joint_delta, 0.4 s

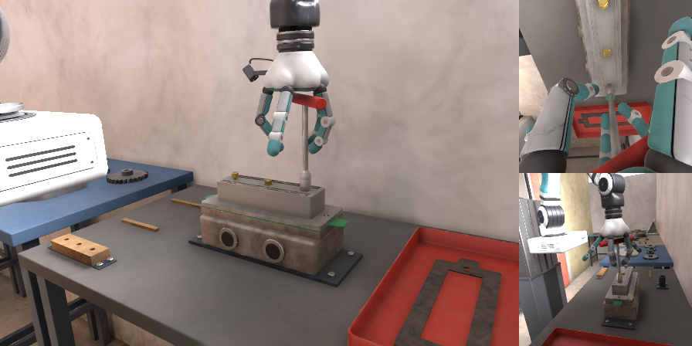R joints 28 17 119 0 44 31, 455 -211 220, 0 0 -100, 51 -86 0, 44, tips 0 -30 147, 112 -38 129, 17 24 146, -17 26 146, -113 -37 129. Torso joints 761. Camera -114 -528 350, 79 55 -27, 56 -83 -4

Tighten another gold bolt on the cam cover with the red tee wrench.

R494504496501499773499t500500500i504503496m500500500r498496500l500500500
